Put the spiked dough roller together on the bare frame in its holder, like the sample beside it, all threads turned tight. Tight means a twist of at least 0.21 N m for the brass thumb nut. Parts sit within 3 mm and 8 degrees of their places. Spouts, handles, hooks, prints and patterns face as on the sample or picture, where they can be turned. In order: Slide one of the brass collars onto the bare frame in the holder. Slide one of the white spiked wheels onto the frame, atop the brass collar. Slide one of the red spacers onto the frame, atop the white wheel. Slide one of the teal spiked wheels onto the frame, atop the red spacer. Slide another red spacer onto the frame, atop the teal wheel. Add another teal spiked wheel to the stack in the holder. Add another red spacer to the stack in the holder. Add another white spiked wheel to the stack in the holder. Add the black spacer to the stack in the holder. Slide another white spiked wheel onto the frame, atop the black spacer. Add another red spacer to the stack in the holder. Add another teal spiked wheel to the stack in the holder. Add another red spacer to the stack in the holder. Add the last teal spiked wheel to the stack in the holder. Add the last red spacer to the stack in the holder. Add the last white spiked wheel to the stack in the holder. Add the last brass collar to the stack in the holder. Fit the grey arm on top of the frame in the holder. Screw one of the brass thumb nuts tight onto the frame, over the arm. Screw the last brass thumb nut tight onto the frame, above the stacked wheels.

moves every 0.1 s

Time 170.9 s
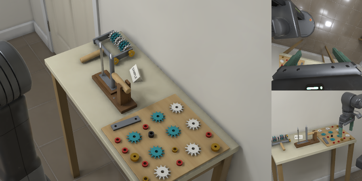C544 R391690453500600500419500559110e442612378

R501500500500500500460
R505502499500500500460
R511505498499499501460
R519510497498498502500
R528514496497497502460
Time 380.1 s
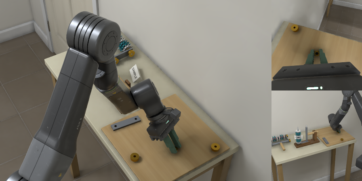C544 R536768461545584470444500417018e476641446

R495481506
R489474515500499500500
R482471524499498500500
R477470530499497500500
R474471534500496500500
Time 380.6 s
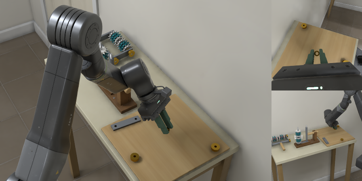C544 R527754473547584471447500415018e466635444

R473472536500496501500
R473473536500496501500
R473473536500495500500
R473473536500495500500
R473474537500495500500
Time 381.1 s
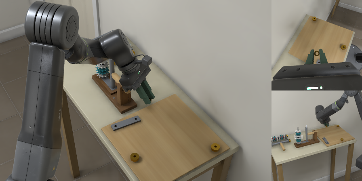C544 R512739493549584475455499411018e454631444

R473474537501494500500
R473474537501494500500
R473474537500494500500
R473476537500494500500
R473477537500494500500
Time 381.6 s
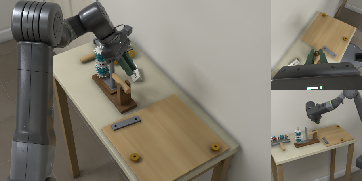C544 R497725514551584481465500406018e445632447

R473477537500494500500
R473477538500495500500
R472479539501495500500
R471482539501495500500
R471486539500495500500
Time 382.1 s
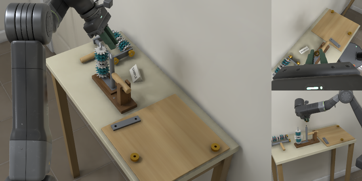C544 R481714535553584486475500403018e437638456

R472493538500496500500
R475502534500497500500
R481509526501497500500
R487515517
R493515509
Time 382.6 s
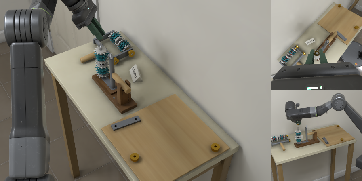C544 R470718550553584489479500402018e431650467

R497512503
R500508499
hold
R501500499
hold
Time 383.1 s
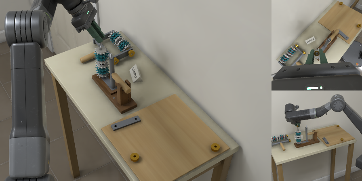C544 R469722551553584489479500402018e430652469

hold
R500499498
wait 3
R501499498
hold
R501498498
R500498498
hold
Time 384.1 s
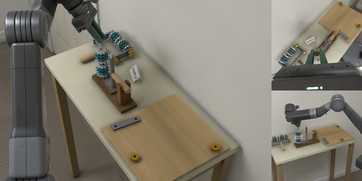C544 R470722551553584489479500402018e430652468

hold
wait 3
R500502498
R500505498
R500509499
R500511499
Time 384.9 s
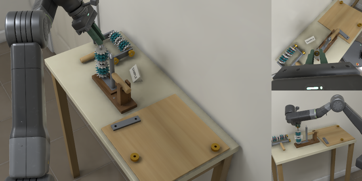C544 R470725551553584489479500402018e430652469

R500513498
R500513498
R500512499
R500509499
R501504498
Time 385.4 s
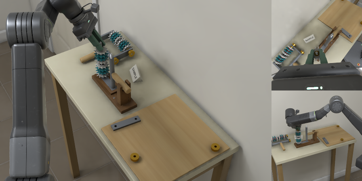C544 R469731551553584489479500402018e430654470

hold
R500499498
hold
R500499499500500500520
hold
hold
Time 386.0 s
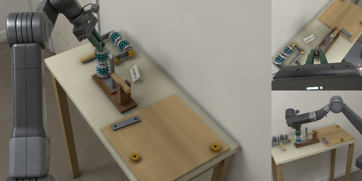C544 R470731551553584489479500402018e430654470

hold
hold
hold
R500498498
R498492498
R495484498
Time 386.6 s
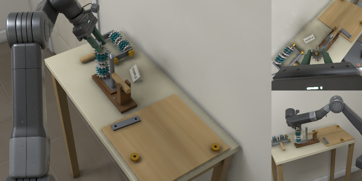C544 R469730551553584489479500402038e430654470

R492477494500499500500
R491474488500498501500
R496478480500497502500
R502487472500495503500
R508500463501493504500
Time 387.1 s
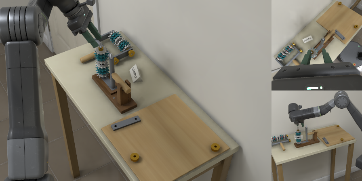C544 R467720543552585491484499401038e430643461

R512509456501490505500
R514516454501488506500
R515521454500487507500
R516525456499486508500
R517527457499485509500
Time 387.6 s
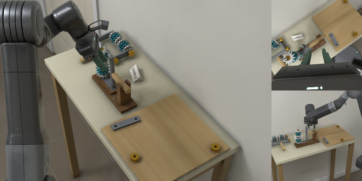C544 R475730520542591503507500400038e436628442

R518528458499485508500
R519529460499485508500
R520532462498486507500
R522534465498487507500
R522534471498489506500
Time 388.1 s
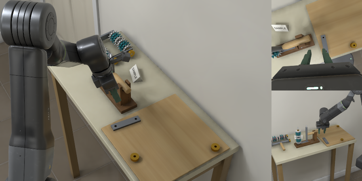C544 R486747499526596509534500406038e445624435

R520532477498491504500
R515529484499493503500
R510526489499496502500
R505519494
R502511498
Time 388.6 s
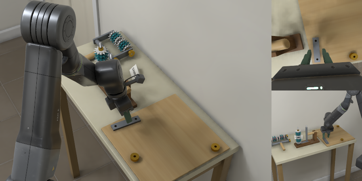C544 R493762491520598509544500410038e453630442

R500505499
hold
hold
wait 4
R500500499
hold
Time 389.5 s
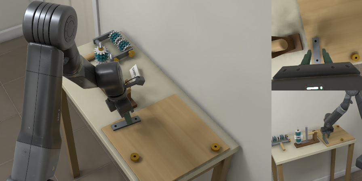C544 R493764491520597510544500410038e453630443

hold
hold
R500505500
R500511501
R501513501
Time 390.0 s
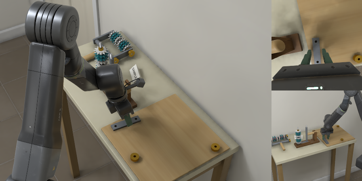C544 R493767492520597509544500410038e454632445

R500511500
R500506499
R499502499
hold
hold
R500499499500500500462
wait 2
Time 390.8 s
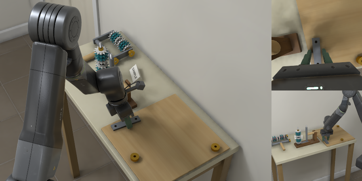C544 R493770492520597509544500410038e454634448

hold
hold
hold
R500498499
R500492499
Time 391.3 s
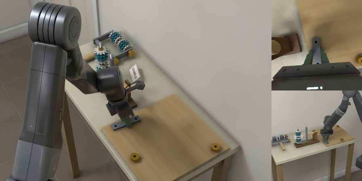C544 R494769492520597509544499410025e454634448

R499484499
R496473500501504500500
R494465502500509500500
R492462506500514500500
R491464511500517500500
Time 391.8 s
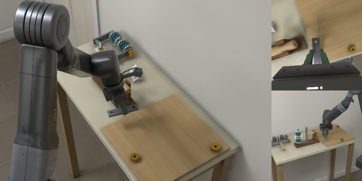C544 R491753494522597507529500404025e450627438

R491468515500518500500
R492472516500518500500
R493474516500518500500
R494476516500518500500
R494478517500517500500
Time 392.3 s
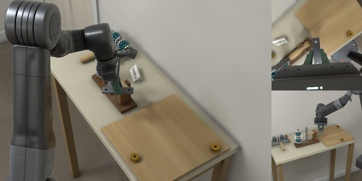C544 R486738503523597499495500400025e446625436

R494479517500517500500
R494479517500518500500
R494480517500518500500
R494481517500518500500
R494481518500518500500
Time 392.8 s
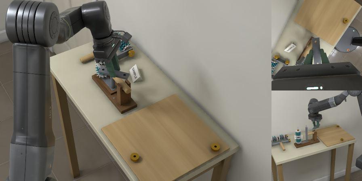C544 R483728514521597491462500407025e444628441

R494480519500517500500
R494481520500517500500
R494481521501518500500
R493482522501518500500
R492484525500517500500
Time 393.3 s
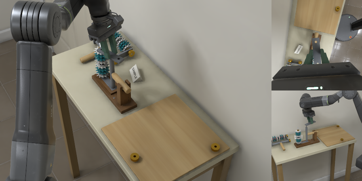C544 R479718526517597485434500425025e444633449

R491487528500517500500
R491494530500516500500
R491501529500513500500
R493509522500509500500
R495514514501506500500
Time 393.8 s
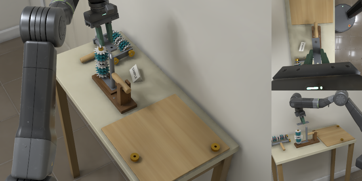C544 R475718541513597481418500443025e443646463

R498513505
R500509500
R500505498
R500502499
hold
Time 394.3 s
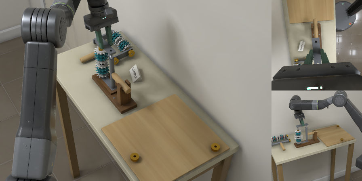C544 R474722542513597481417500444025e443648465

hold
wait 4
R501502498
R501505498
R501509499
R500512499
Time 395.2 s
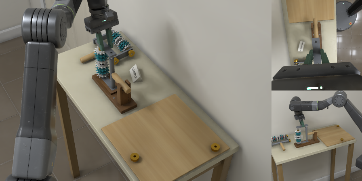C544 R474726542513597481417500444025e443648465

R500512499
R500509498
R500505498
hold
hold
R501500499500500501517
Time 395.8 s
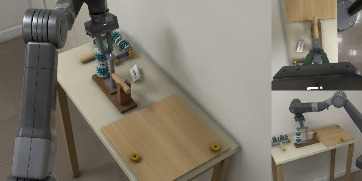C544 R474729542513597481417500444025e443649466

hold
hold
R500500498
hold
hold
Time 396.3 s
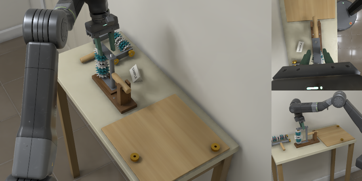C544 R474729542512597481417500444042e443649466

R499495499
R499489500
R499483496
R500480488
R504479477501499500500
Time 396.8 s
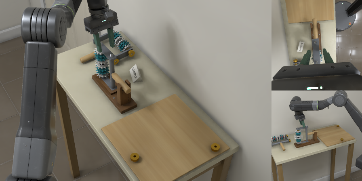C544 R474723540512597481417500444042e443646464

R509482465501498500500
R512488456502496501500
R513497452502495502500
R514505451502494502500
R513511452502494502500
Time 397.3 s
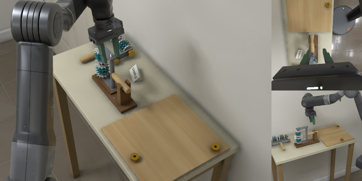C544 R480720518511598486421500438042e445630444

R513515452503494502500
R513518453503493502500
R513521454502493503500
R513522456502493503500
R513523456503492503500
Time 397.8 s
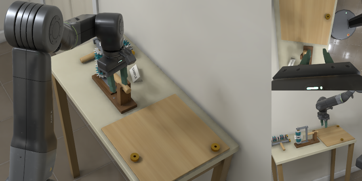C544 R488730493508599492430500429042e448622429

R513523456503492502500
R512524456502493502500
R512525457502493503500
R512526458502493503500
R512527458502494502500
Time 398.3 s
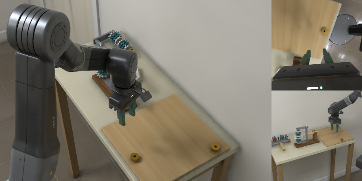C544 R495744470503600497441500419042e453619421

R511527461502495502500
R510527465501496502500
R508526473501497501500
R505524482500498500500
R502520490500499500500
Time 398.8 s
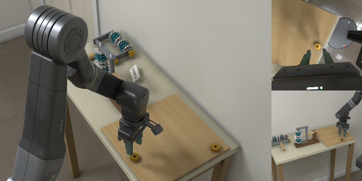C544 R500759453500600500447500415042e461622423

R500514496
R499508498
R499503499
hold
R500500500
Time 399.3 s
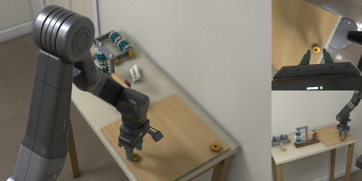C544 R500763452500600500447500415042e464624426

hold
hold
hold
hold
hold
R499500500
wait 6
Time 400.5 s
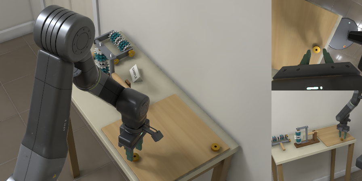C544 R500764453500600500447500415042e464624427

R500505500500499500500
R500511500
R500513500
R500510500
R499506500
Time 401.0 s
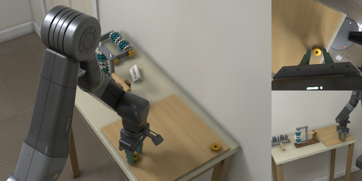C544 R501769453500600500448500415042e467627431

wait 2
R500499499
R500499499500500500460
R500499499500500500460
R500499499500500500460
R499499499500500500460
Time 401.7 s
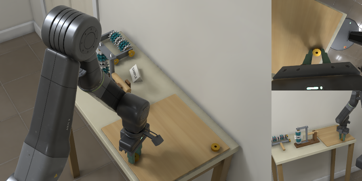C544 R501769453500600500448500415028e467627431

R499500500
hold
R500498500
R500493500
R499485502500499500500
R496476510500496500500
